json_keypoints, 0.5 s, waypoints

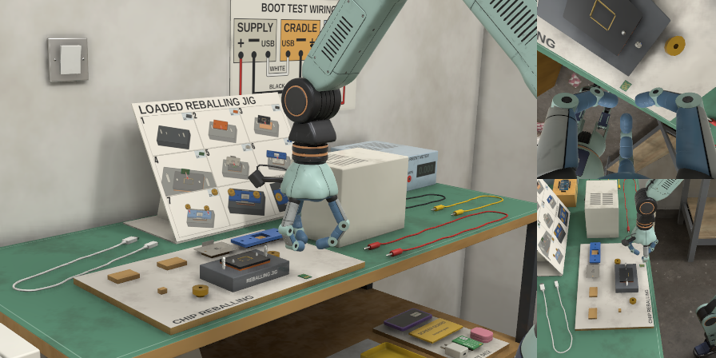R 448 -123 64, -1 0 -100, -22 -97 0, 27, tips 0 -21 132, 19 11 132, -19 10 132. Camera -38 959 445, 45 -87 -22, -88 -47 2
{"arm": {"points": [449.3, -123.1, 184.1, 453.4, -100.2, 64.1, 442.9, -146.2, 64.2], "thumb": [0.0, -21.5, 132.5], "index": [19.0, 10.5, 132.2], "middle": [-18.8, 10.5, 132.2]}}

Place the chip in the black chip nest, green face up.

{"arm": {"points": [449.3, -123.7, 130.5, 457.2, -101.1, 10.5, 442.5, -146.1, 10.4], "thumb": [0.0, -21.2, 132.7], "index": [19.1, 10.5, 132.1], "middle": [-19.1, 10.4, 132.5]}}
